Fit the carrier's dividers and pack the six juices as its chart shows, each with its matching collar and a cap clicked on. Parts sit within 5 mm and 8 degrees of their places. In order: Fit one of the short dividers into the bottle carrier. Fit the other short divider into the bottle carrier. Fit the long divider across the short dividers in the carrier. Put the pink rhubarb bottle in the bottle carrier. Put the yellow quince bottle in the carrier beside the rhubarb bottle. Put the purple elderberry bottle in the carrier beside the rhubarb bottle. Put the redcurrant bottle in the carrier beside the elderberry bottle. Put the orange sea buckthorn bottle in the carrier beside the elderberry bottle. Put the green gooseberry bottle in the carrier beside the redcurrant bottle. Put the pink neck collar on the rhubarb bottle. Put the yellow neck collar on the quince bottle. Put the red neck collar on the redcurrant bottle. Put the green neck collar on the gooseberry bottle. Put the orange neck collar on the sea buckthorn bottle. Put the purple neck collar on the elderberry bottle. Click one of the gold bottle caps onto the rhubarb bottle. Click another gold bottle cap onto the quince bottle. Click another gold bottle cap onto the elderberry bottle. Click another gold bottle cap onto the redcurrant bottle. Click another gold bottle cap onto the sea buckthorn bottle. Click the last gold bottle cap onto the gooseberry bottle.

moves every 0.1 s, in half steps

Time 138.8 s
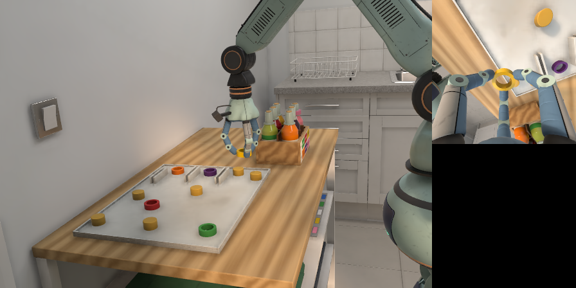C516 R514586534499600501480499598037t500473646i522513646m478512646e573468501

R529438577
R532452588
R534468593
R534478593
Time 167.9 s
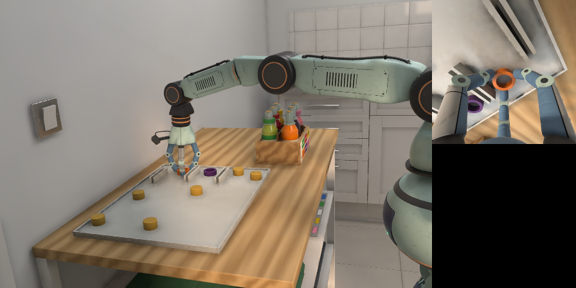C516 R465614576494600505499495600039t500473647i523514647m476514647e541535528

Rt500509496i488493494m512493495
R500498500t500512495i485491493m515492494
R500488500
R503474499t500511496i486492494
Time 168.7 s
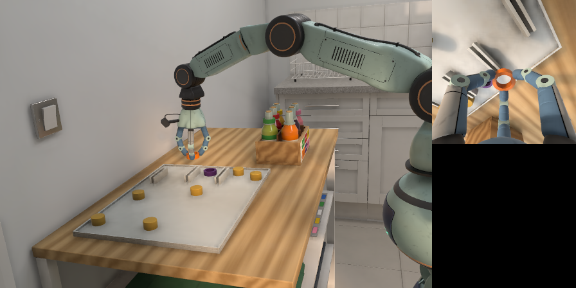C516 R477599576493600505502495600037t500474646i522513646m477513646e547512526

R598452491500508500500
R601458490499508497500
R603460495499508497500
R600462501499510497500
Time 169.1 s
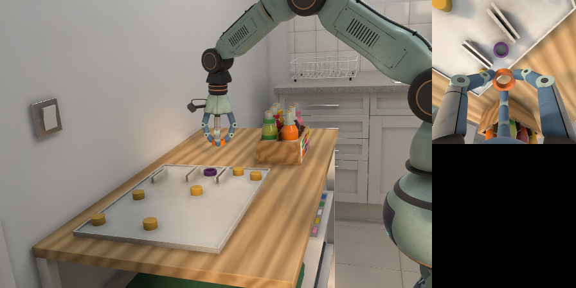C516 R499590574493600506508494600037t500474646i522513646m477513646e560488522

R601460508499510497500
R601460512499510497500
R600460518498508499500
R598460527498508499500
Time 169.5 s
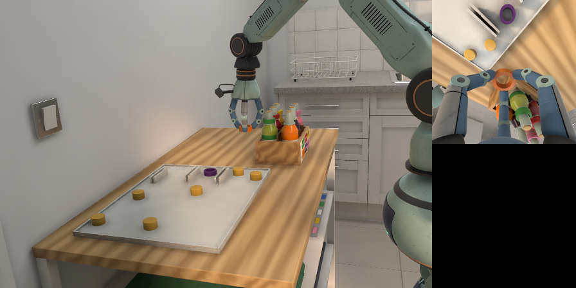C516 R521581578494600506515495599037t500474646i522513646m477513646e574475519

R595462534499510497500
R594462540499510497500
R595460543499508497500
R592462544499506497500
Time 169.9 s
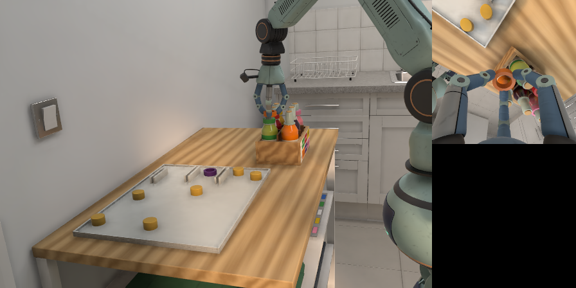C516 R542572586495600506521495598037t500474646i522513646m477513646e585469518

R589470542501506498500
R580478537500506500500
R548498524
R521514512
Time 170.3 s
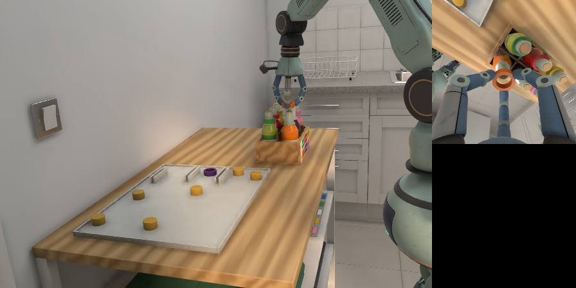C516 R555569593495600506524495597037t500474646i522513646m477513646e592466519

R503516504
R500508500
R501502498501500498500
hold
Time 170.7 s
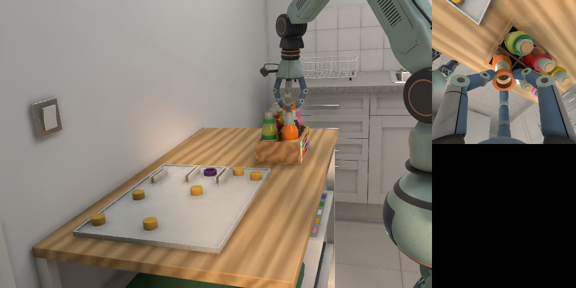C516 R556571593496600506524495597037t500474646i522513646m477513646e592467520

hold
hold
R500514500
R501530498
R501540498
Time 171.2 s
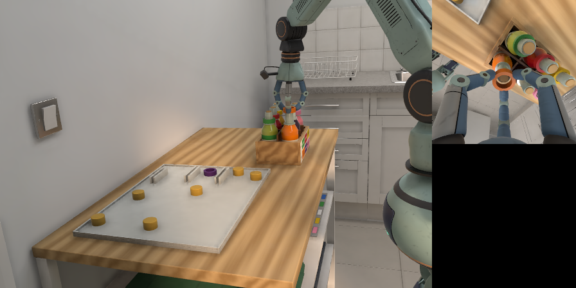C516 R556574593496600506524495597037t500474646i522513646m477513646e591468521

R500542500
R500536500
R500530500
R500516500
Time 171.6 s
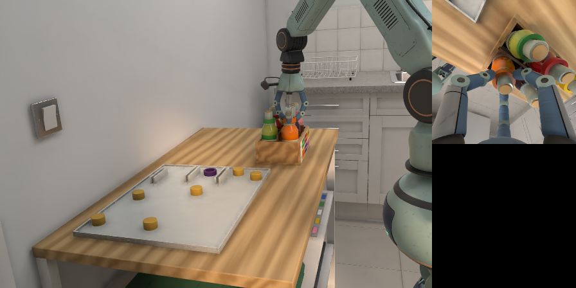C516 R556582593496600506524495597037t500474646i522513646m477513646e590470524

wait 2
Rt500508498i489494496m511494496
R499500502t500503499i496498499m504498499
Rt500499500i501501500m499501500
R500498500t500497500i503502500m497502500
R500482500t500495500i504502500m496502500
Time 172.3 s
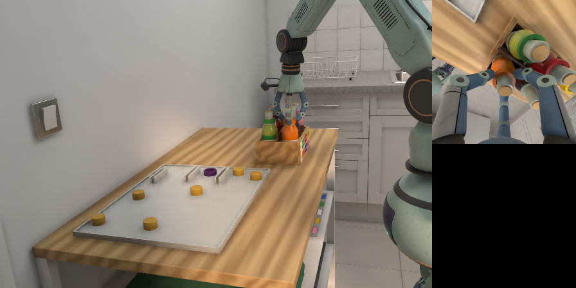C516 R556582593496600506524495597041t500472646i524514647m475514646e590470524

R498460499t500500499i500500499m500499500
R489436495t500495500i505503500m496502500
R471428490498502499500
R441460480498504499500
